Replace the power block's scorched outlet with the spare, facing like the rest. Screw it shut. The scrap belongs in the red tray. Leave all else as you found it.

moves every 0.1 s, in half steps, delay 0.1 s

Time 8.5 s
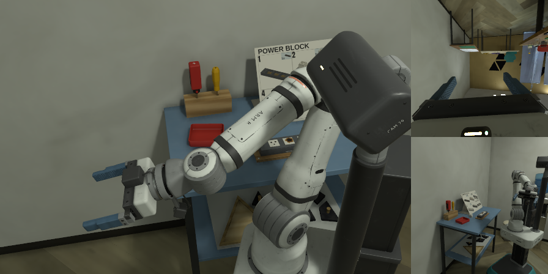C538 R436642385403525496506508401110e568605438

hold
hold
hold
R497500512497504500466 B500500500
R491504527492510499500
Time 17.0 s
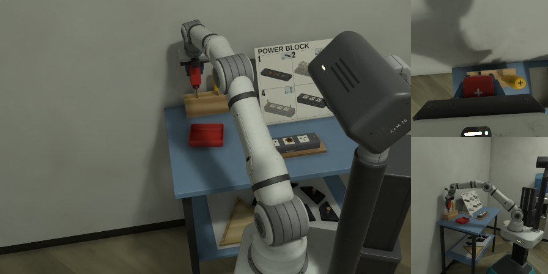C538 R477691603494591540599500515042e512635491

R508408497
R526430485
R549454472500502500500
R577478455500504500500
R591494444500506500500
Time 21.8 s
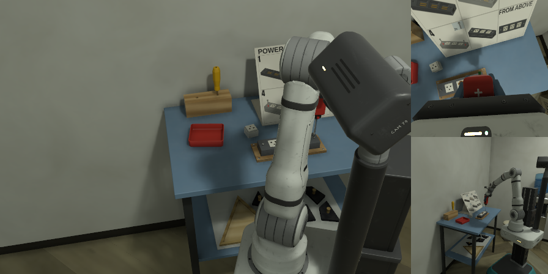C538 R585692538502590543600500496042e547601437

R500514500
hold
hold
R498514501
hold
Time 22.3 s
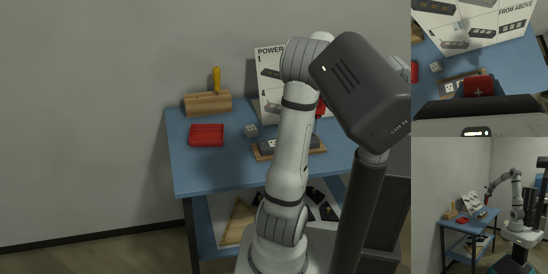C538 R585692538501590543600500496042e547601437

hold
hold
hold
hold
R500514500
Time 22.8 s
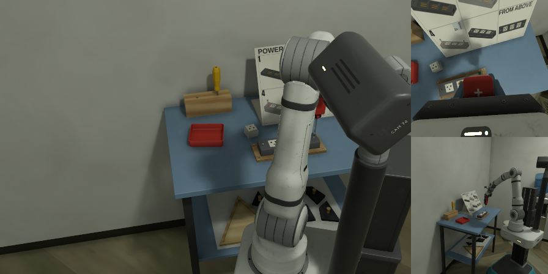C538 R585692538502590543600500496042e546601437

hold
hold
hold
hold
R498516501
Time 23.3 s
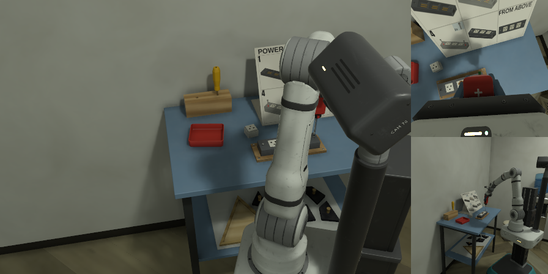C538 R585692538501590543600500496042e546601437

hold
hold
hold
hold
hold
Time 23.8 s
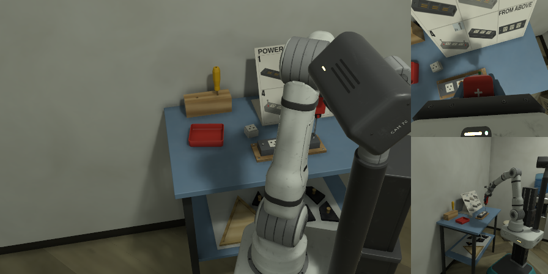C538 R585692538501590543600500496042e546601437

hold
hold
hold
hold
R500504500
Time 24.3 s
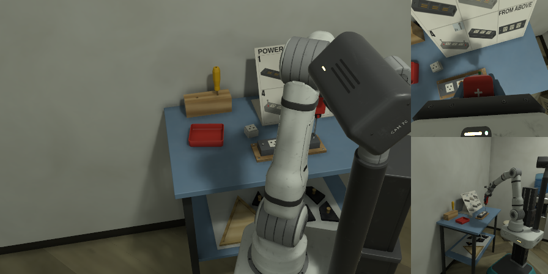C538 R585692538501590543600500496042e546601437

R498490501
R494470499
R485452497
R455458492
R426476489
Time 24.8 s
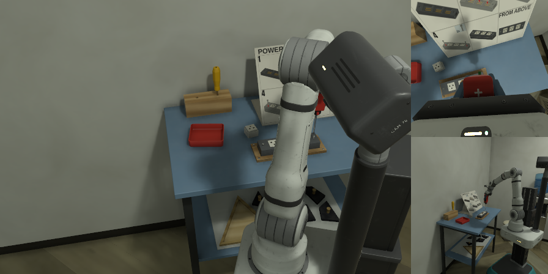C538 R583686538501591542600500496042e544600433

R401488486499498498500
R390494482497498500500
R385496483
R385498483498498501500
R391502484
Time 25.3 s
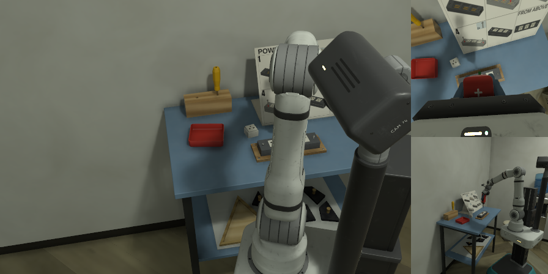C538 R557684535502591541600499497042e538598424

R402508485498498501500
R429514490
R457516493
R483512498
hold
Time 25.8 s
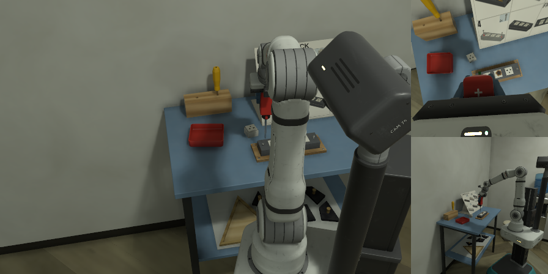C538 R538686532501591540600499498042e536598422

hold
hold
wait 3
R497506500
R497514500
R497520500
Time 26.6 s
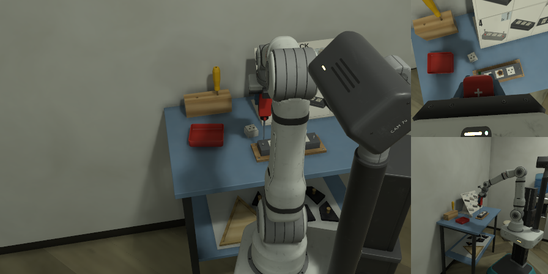C538 R538688532501591540600500498042e536598423

R500518500
R500518500
R500518500
R500518500
R499516498
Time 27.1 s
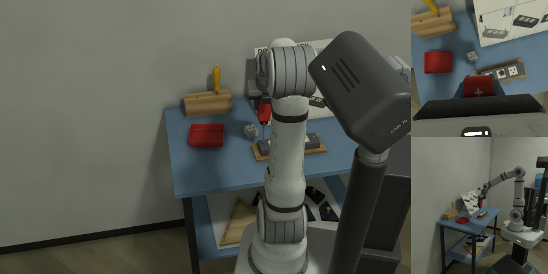C538 R538693532501592540600499498042e536598425

hold
R500516500
hold
hold
hold
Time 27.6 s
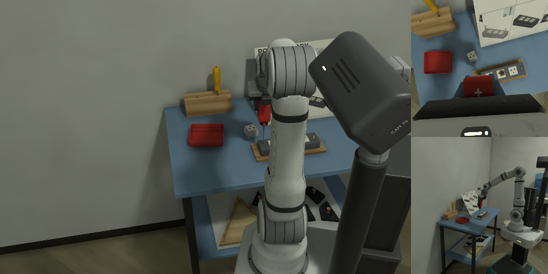C538 R538693532501591541600500498042e536598425

hold
hold
R500516500
hold
hold
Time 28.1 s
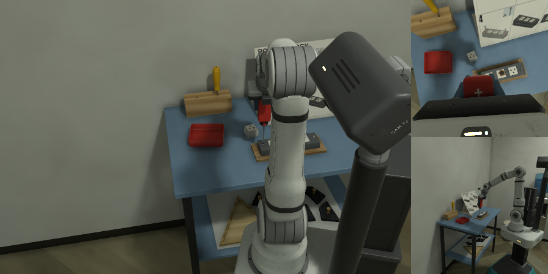C538 R538692532501591541600500498042e536598424

hold
hold
hold
hold
R500518500
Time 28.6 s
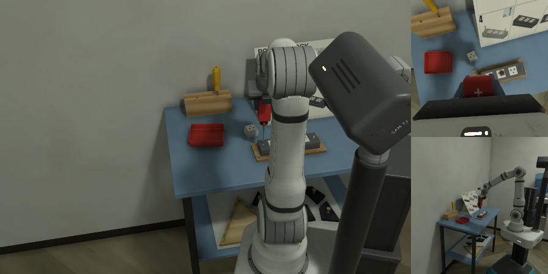C538 R538692532501591541600500498042e536598424

hold
R500518500
hold
R500518500
hold
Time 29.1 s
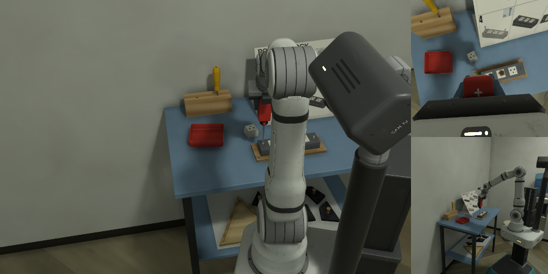C538 R538692532501591541600500498042e536598424

R500518500
hold
hold
hold
hold
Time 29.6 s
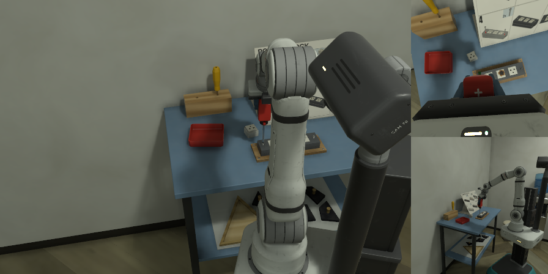C538 R538692532501591541600500498042e536598424

hold
hold
hold
R498506501
R498492501
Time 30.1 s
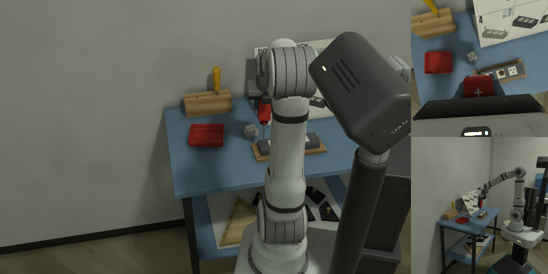C538 R538692532501591541600500498042e536598424

R495472506
R487454515501498502500
R467454536501496502500
R447468559500496500500
R433480577500494500500
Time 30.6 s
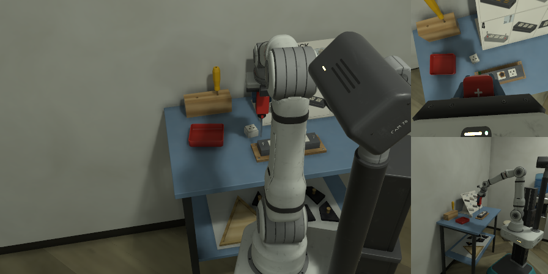C538 R534684537500591541600500500042e536599427

R428488584500494500500
R427492582500494500500
R425492583501494502500
R425492583501494502500
R425492583503494500500
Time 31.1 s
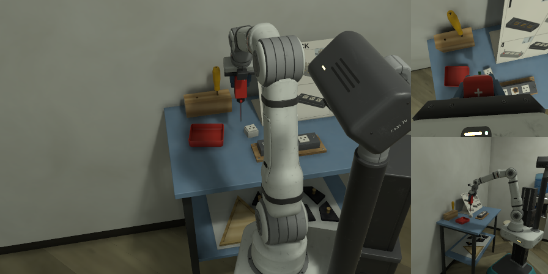C538 R516682558498592540600500504042e531603448

R427492585502494499500
R425492583501494502500
R427492585501494502500
R427492585501494502500
R425490583503492500500
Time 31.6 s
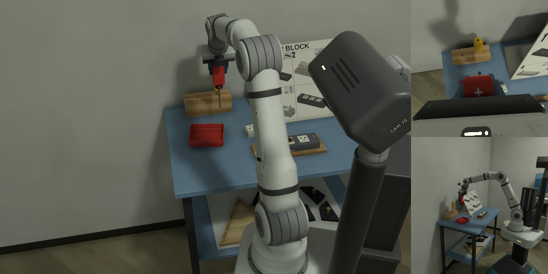C538 R497680579496592540600500510042e522614469

R427492582503494500500
R432492578501494502500
R438494571500494500500
R455494553
R470494533
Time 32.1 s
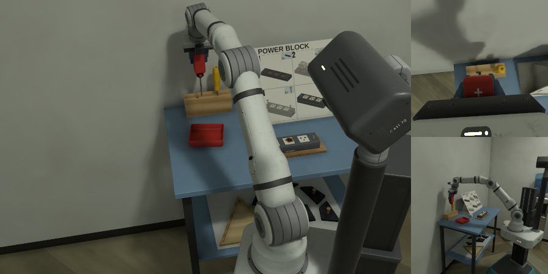C538 R480679599494592539599500515042e513632488

R488494514
R498496504
hold
hold
hold
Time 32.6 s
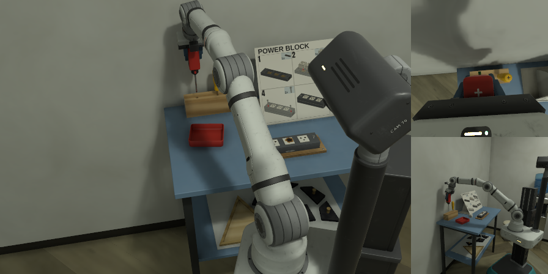C538 R477679602494591540599500515042e511635491

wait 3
R498510501
R498526504
R500550503
R501568502
R502576499
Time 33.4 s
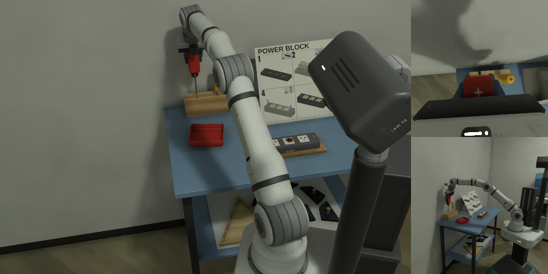C538 R477686602494591540599500515042e511635491

R499574498
R500556497
R500536497
R502514499
hold
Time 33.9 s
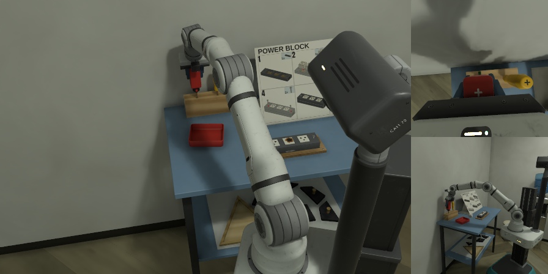C538 R477701602494591540599500515042e511636491

R500498500
hold
hold
R500498497500500500516
hold
hold
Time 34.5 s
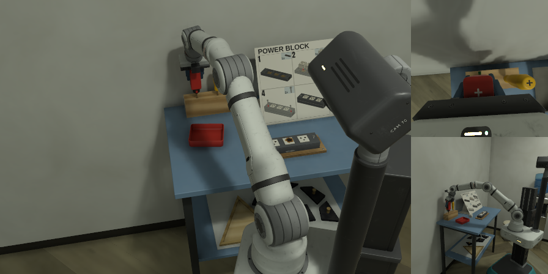C538 R477701602494591540599500515048e511636491

R500502500
hold
hold
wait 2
R500486497500500500522
R501468494
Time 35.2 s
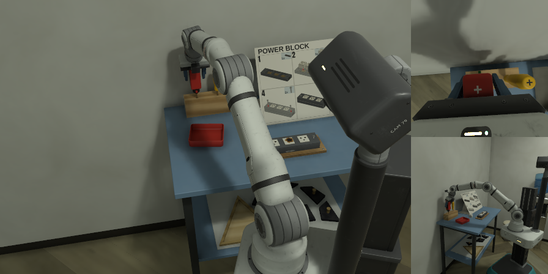C538 R477701602494591540599500515058e511636491

R503438488
R504416482
R506404478
R509412475500502500500
R522440470497510500500
